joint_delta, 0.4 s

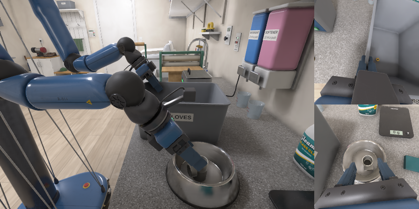R joints 12 26 70 14 -58 148, 725 -305 84, 64 7 -77, 25 -96 12, 63. L joints -19 15 96 -6 -74 15, 631 55 132, 61 -9 -79, -8 -100 5, 8. Torso joints 816. Camera 659 -600 352, -5 91 -42, 100 5 -2

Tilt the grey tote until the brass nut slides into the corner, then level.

R533473656486374535500 L498501499494499499492
